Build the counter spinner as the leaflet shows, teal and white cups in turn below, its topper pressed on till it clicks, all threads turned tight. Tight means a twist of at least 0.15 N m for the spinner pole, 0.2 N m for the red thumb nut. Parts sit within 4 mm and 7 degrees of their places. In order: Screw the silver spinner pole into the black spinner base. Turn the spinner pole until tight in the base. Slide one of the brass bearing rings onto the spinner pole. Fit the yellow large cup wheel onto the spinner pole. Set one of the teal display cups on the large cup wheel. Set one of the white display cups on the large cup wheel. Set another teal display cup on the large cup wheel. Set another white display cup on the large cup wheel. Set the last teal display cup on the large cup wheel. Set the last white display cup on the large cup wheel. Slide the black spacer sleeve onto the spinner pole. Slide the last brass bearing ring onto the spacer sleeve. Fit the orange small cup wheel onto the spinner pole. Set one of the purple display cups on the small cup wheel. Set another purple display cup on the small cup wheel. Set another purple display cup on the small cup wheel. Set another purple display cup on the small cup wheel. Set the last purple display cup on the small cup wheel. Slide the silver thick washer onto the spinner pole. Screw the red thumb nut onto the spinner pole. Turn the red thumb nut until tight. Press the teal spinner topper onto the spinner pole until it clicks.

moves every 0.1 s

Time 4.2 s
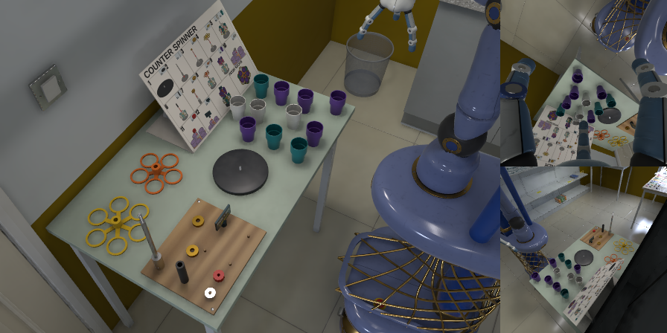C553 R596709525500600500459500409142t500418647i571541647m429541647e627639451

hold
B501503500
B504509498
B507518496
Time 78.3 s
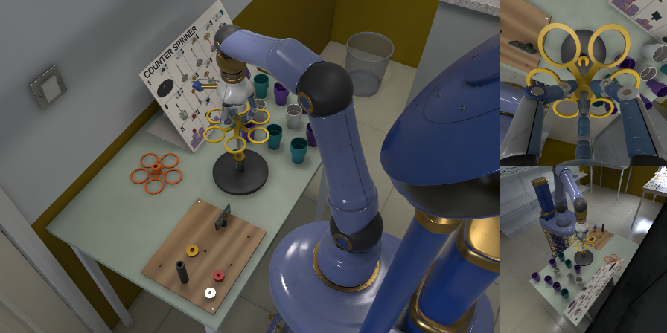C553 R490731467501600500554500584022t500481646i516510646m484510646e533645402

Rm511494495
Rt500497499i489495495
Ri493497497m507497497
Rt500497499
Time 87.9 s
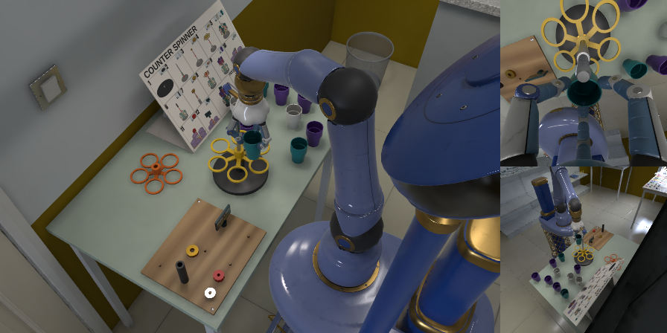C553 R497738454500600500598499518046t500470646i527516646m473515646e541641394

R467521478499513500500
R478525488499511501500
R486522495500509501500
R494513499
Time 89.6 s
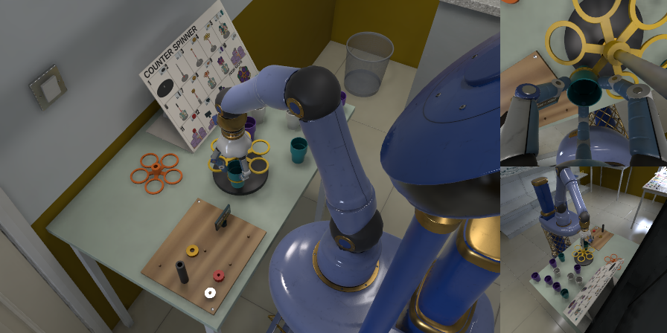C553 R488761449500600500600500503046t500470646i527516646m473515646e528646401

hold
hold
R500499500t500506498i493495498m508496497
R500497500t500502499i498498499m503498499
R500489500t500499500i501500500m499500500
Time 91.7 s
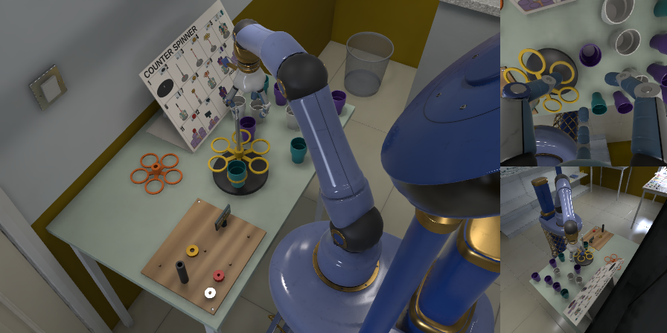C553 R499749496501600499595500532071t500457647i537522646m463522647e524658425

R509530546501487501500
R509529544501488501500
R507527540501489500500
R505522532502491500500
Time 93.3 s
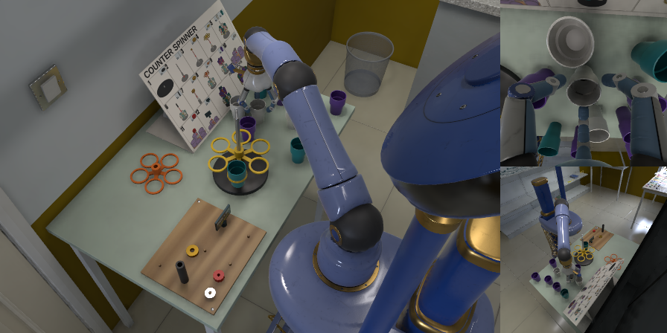C553 R504772521500600500585500553059t500464647i533519646m467519647e524682447

R500500500t500505500i496498500m504498500
Rt500505500i496498500m504498500
Rt500505500i496498500m504498500
Rt500502500i496498500m504498500
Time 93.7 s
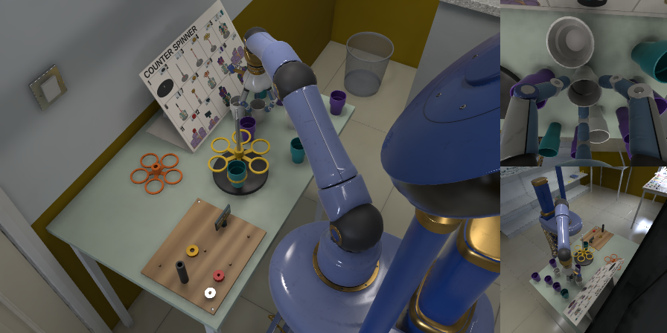C553 R504772521500600500585500553050t500469647i529517647m471517647e524682447

Rt500502499i497498499m503498499
R500498500t500506498i493496498m507496498
R500490500t500509497i489493496m511493496
R500479499t500509497m512494496
R497466496500499500500
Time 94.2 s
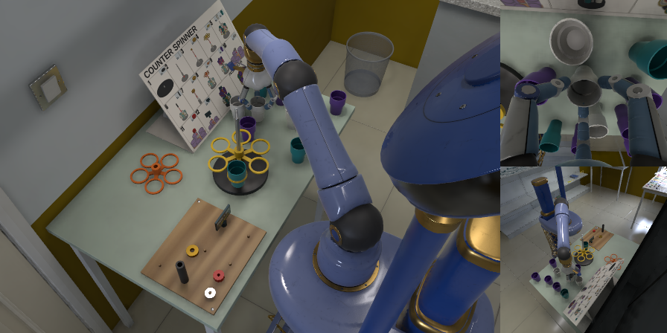C553 R504768521500600500585500553047t500470646i527516646m472516647e524680446

R492457492500498500500
R484457484500497500500
R477463477500496499500
R470473468500495499500
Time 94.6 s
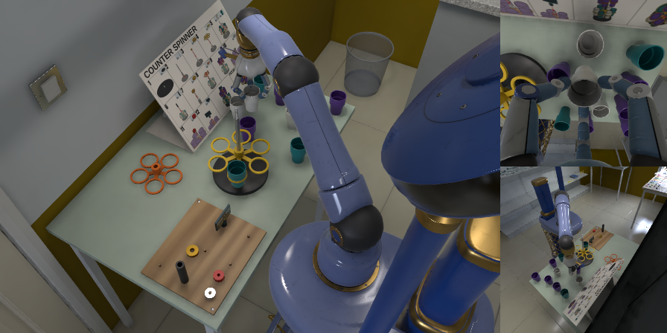C553 R498752515500600500582500557047t500470646i528516646m472516646e523672439

R467482463499495500500
R466489459499495500500
R466494458499496500500e494483476
R466497456500496500500
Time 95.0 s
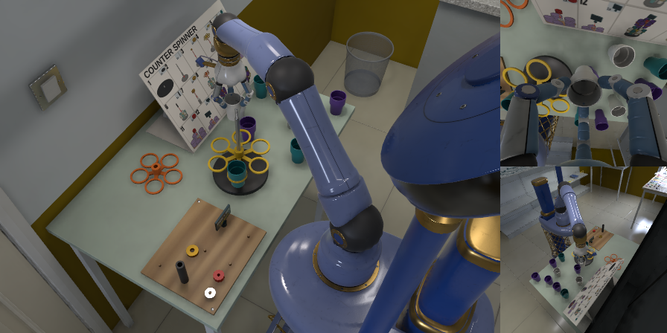C553 R483746498500600500578500562047t500470646i528516646m472516646e519663428

R467498456500496500500
R469498455499496500500
R473499454499496500500
R481500452499494500500
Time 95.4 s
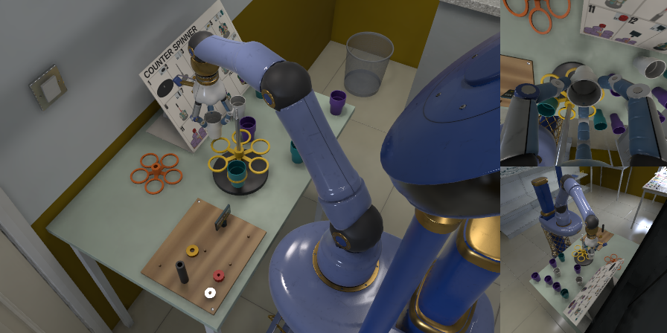C553 R471746480500600501575499567047t500470646i528516646m472516646e517657418

R490501452499490500500
R504503458499484500500
R514505467500478500500
R518505479500479500500
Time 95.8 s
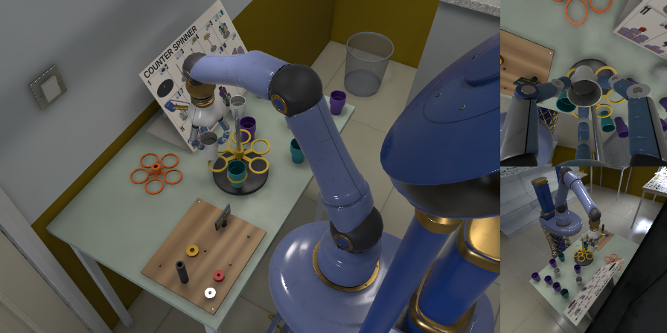C553 R471747462500600501558499581047t500470646i528516646m472516646e522650408

R515504488499483500500
R509502495499490499500
hold
hold
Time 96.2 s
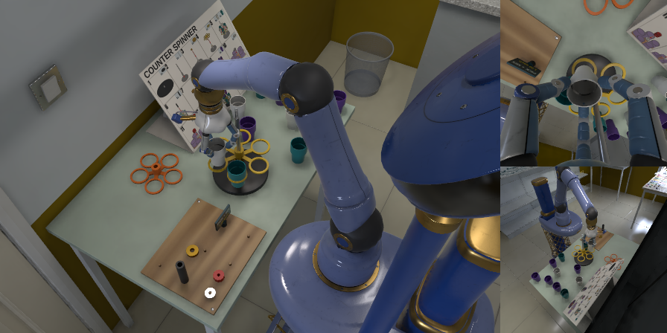C553 R475748459500600500544500590047t500470646i528516646m472516646e525648406

hold
R500510501
R499521501
R499527501
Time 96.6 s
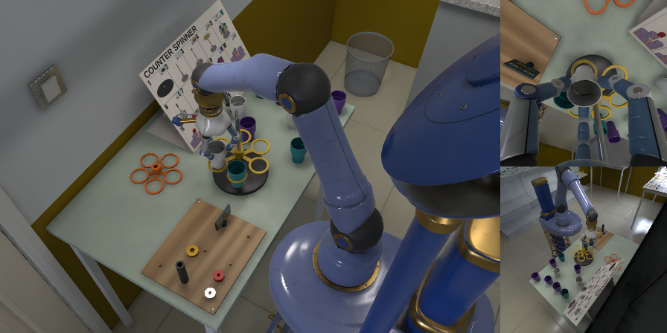C553 R475753459501600500544500590047t500470646i528516646m472516646e523650408

R499526501
R500521500
R500515500
R501508500
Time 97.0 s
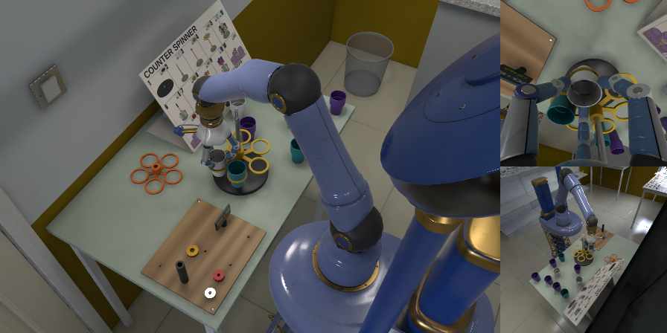C553 R475762459501600500544500590047t500470646i528516646m472516646e520652411

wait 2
R500500500
Rt500506498i492496497m508495497
Rt500502499i497499499m503498499
R500498500t500499500i501500500m499500500
R500490500t500499500i501501500m499501500
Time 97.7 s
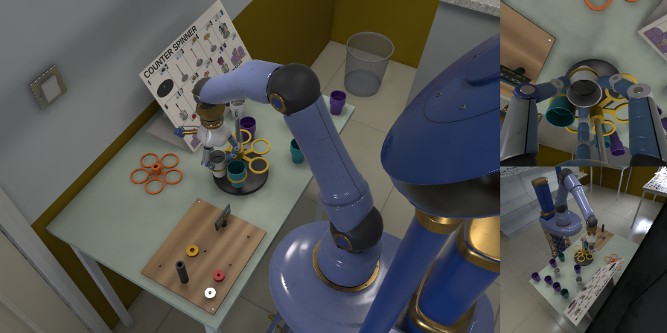C553 R475762459500600500544500590049t500469646i528516646m471516646e520652411

R501482498t500498500i502501500m499501500
R506479492500497501500t500498500i502501500m498501500
R513482485500493500500t500494500i505503500m495503500
R526487478500488500500t500490500i508505500m492505500
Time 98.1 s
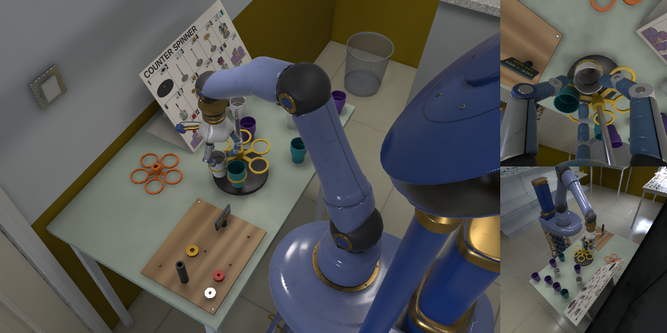C553 R477754456500600501540500592055t500466646i531518646m469518646e525648406

R538492474499485500500t500491500
R549497479499486499500
R554502488500490499500
R555506501500495499500t500499500
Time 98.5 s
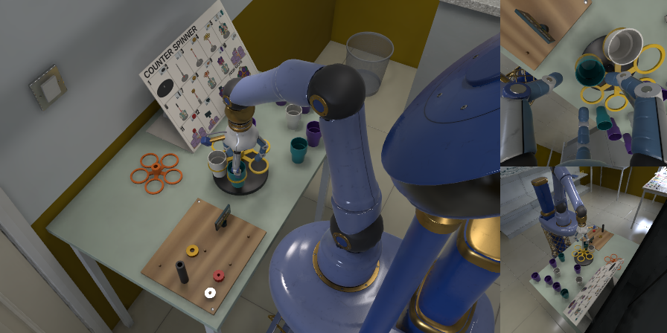C553 R496753448499600501522499597070t500457646i538522646m463522646e538642397

R554508513499499499500
R549511526499505499500
R543514534499511499500
R538514540500514499500
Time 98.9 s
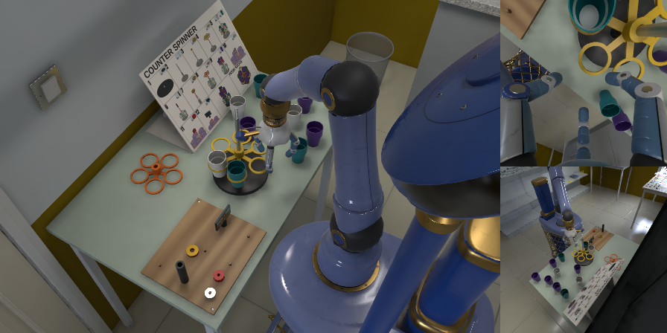C553 R516757456499600500528501596071t500457646i538522646m463522646e542642400

R536514542500515499500
R534513542501516499500
R530512540501515500500
R524510532501512500500
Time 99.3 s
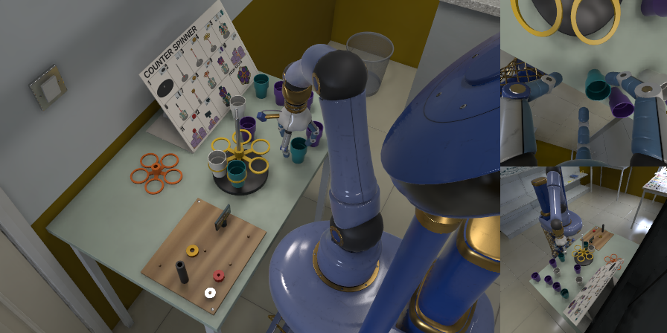C553 R530763473500600499548501588071t500457646i538522646m463522646e540646413

R517507522501508499500
R508503511501504499500
R502501504
hold
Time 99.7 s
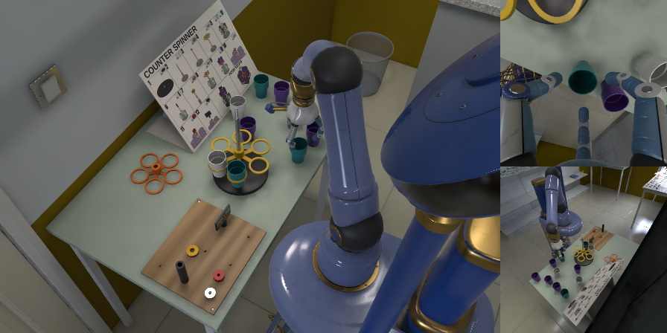C553 R534765479500600500554500584071t500457646i538522646m463522646e540649418

R500500500
R500501500t500503500i498499500m502499500
R500507499t500505500i496498500m504498500
R499514499
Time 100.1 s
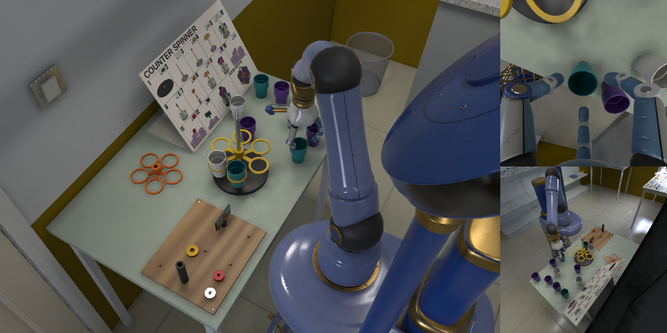C553 R534767479500600500554500584066t500460646i536521646m465521646e539649418

R499518499t500505500i496497500m504497500
R500517499t500505500i496497500m504497500e501506510
R500510500t500505500i496497500m504497500
Rt500505500i496498500m504498500
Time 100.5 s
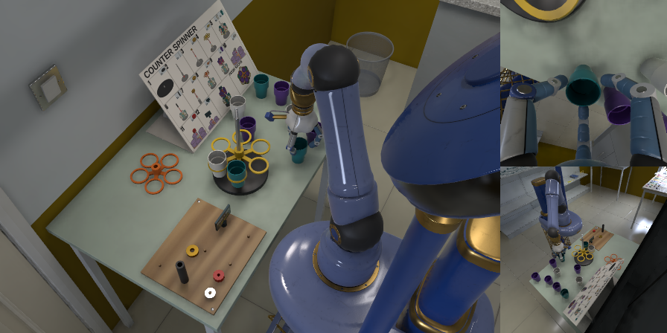C553 R534772479500600500554500584055t500466646i531518646m469518646e539651422

R500500500t500505500i496498500m504498500
Rt500505500i496498500m504498500
Rt500505500i496498500m504498500
Rt500501500i498499500m501499500
Rt500504498i494497498m505497498
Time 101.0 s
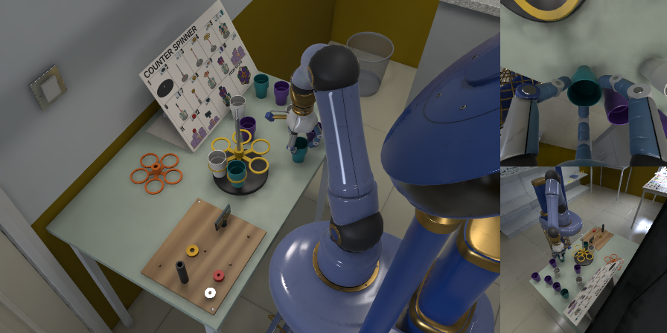C553 R534772479500600500554500584048t500470647i529517647m472517647e539651422

R500498500t500507497i490494496m510494496
R499490501t500509497i489493496m511493496
R496480502500501500500
R487470506500502500500m510494497
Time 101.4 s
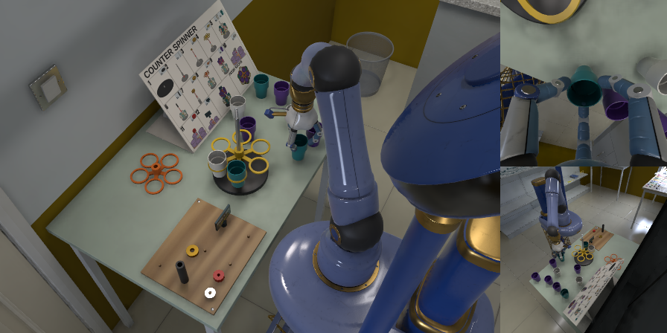C553 R534768479500600500555500584046t500471646i528516646m473516646e540650420

R478464510500503500500
R470462513500503500500
R465463514500504500500
R459467513499504500500
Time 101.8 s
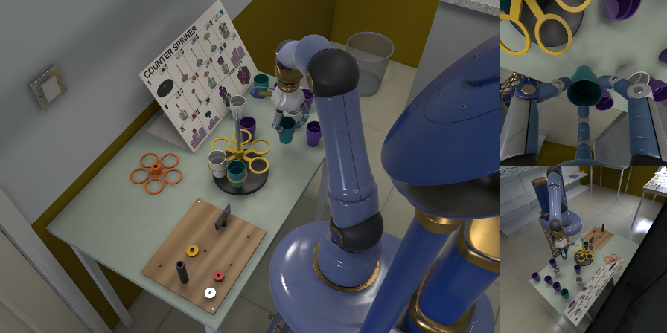C553 R522753484500600501559499581046t500471646i528516646m473516646e537649416

R454473510499504500500
R449483505500504501500
R446491500500504501500
R446498494500504500500
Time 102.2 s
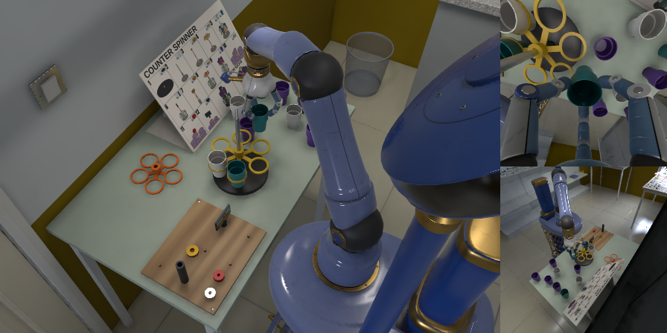C553 R502745487500600500563500577046t500471646i528516646m473516646e530651417

R447502490500504500500
R451506483
R458508478501502501500
R469507478
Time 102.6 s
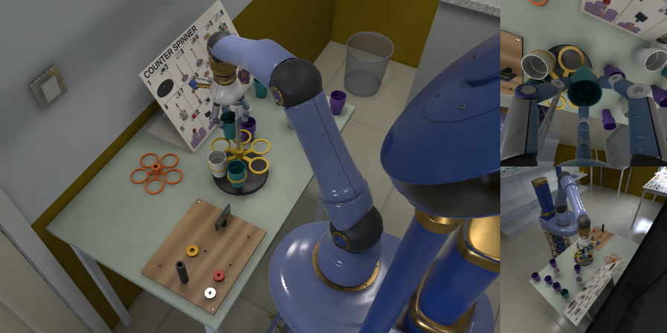C553 R481747481501600500567500574046t500471646i528516646m473516646e521655416

R480505483500501501500
R490503491
hold
hold
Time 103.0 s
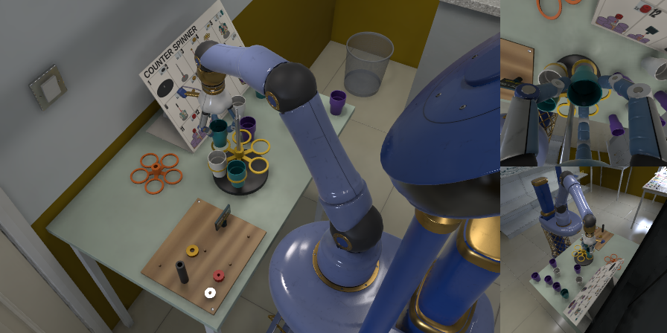C553 R476748476500600500567500574046t500471646i528516646m473516646e519655414

hold
R501510500
R501520499
R501526500
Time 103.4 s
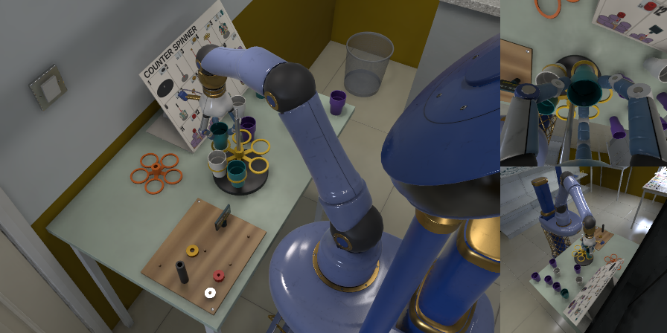C553 R476753476500600500567500574046t500471646i528516646m473516646e518656415

R501525500
R500521500
R500515500i489495497m509493497
R500508500
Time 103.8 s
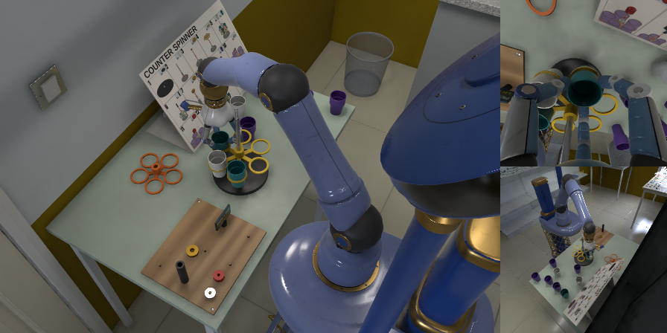C553 R476761476500600500567500574046t500471646i528516646m473516646e516658417

hold
hold
Rt500506498i492496498m508495498
R500497500t500502499i497499499m503498499
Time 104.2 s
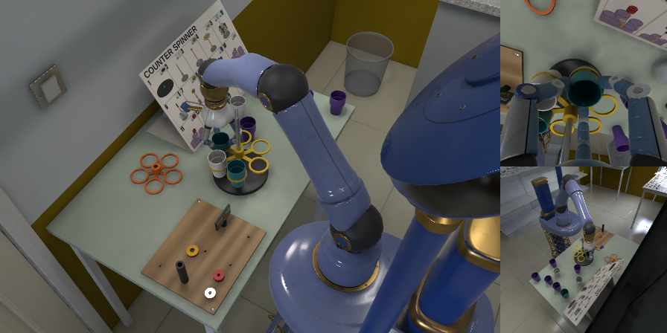C553 R476762476500600500567500574046t500470646i528516646m472516646e516658418

R500489500t500499500i501500500m499500500
R500481501t500499500i501501500m499501500
R498481509t500498500i502501500m499501500
R495487520t500498500i502501500m498501500
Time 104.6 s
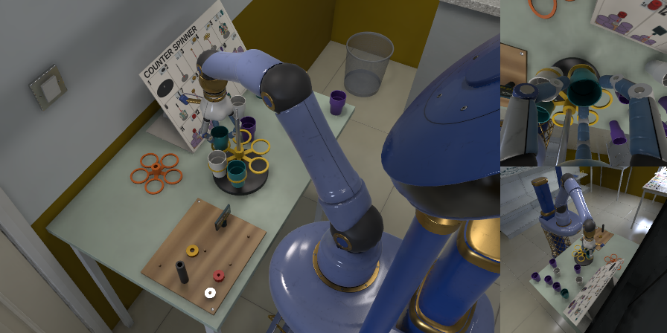C553 R476755478500600500567500574051t500468646i530517646m471517646e517657417

R492498533500497500500t500493500i505503500m495503500
R492508540500494500500t500489500i508505500m492505500
R494513536500493500500i507504500
R497513526500493500500
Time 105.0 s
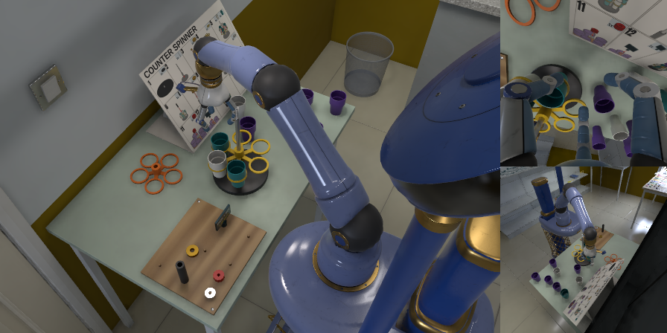C553 R473758493500600499561500579068t500458646i537521646m464521646e513667427

R500508514
hold
hold
hold
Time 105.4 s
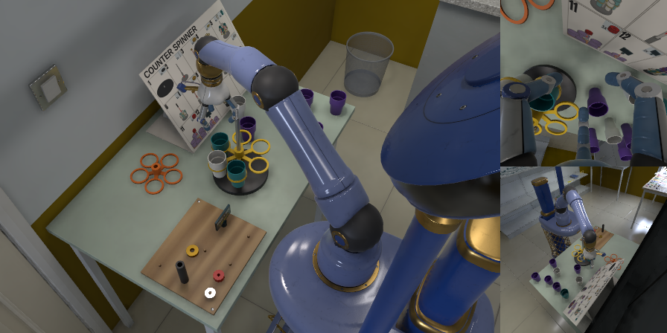C553 R473760495500600500559500580071t500457646i537522646m463521646e512670430

hold
hold
B501493500
B502480500
B502467501
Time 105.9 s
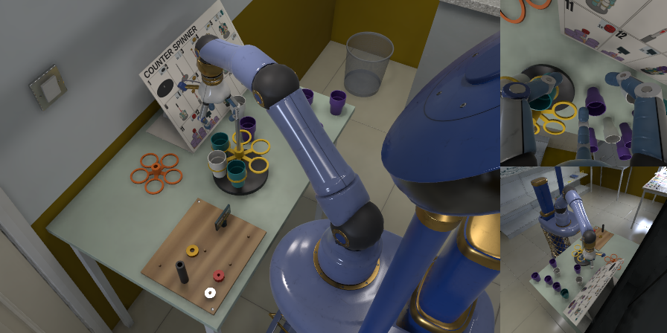C553 R474760498500600500559500580071t500457646i537522646m463521646e514669433

B503457501
B504452502
B504450502
B503453501
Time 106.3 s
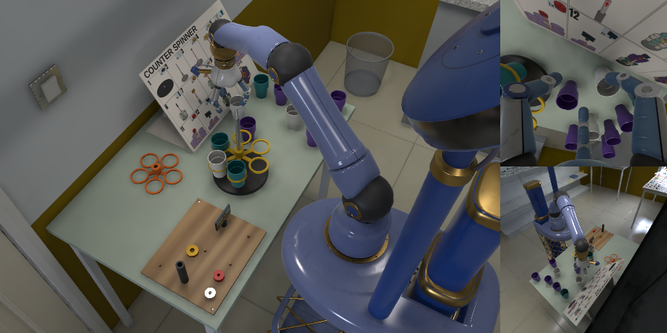C553 R482760515500600500559500581071t500457646i537522646m463521646e522669450

B503461501
B502473500
B501487500
hold
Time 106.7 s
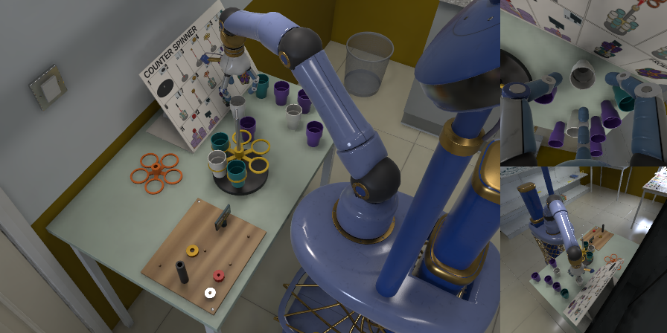C553 R488760526500600500559500581071t500457646i537522646m463521646e527670460

hold
hold
hold
hold
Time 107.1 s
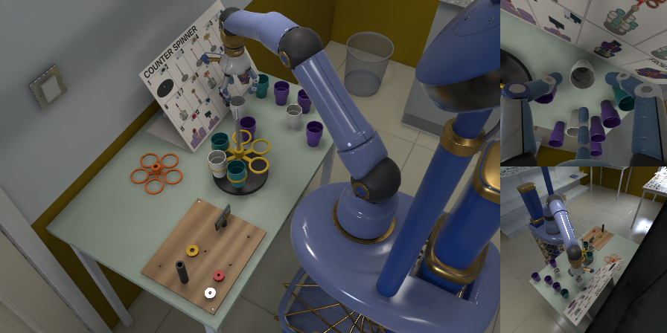C553 R487760526500600500559500581071t500457646i537522646m463521646e527670461

hold
R499505499
R499510498
R498512497
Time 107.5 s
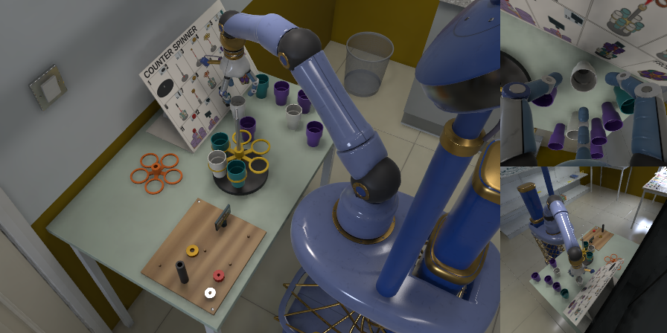C553 R487762525500600500559500581071t500457646i537522646m463521646e527670461

R498510498
R499506498
hold
R500500500
hold
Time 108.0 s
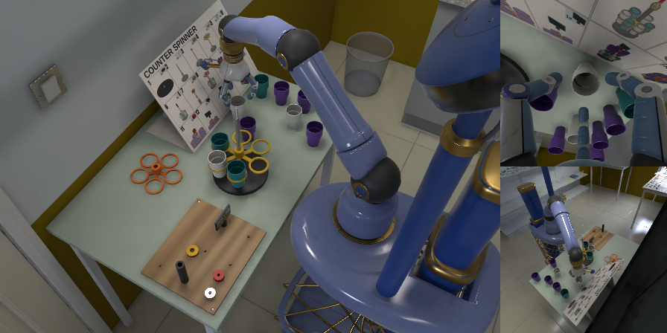C553 R487765525500600500559500581071t500457646i537522646m463521646e526671461

R500501500t500502500i498498500m502499500
R502507501t500505500i496497500m504498500
R504515503
R503519502t500505500i496498500m504498500
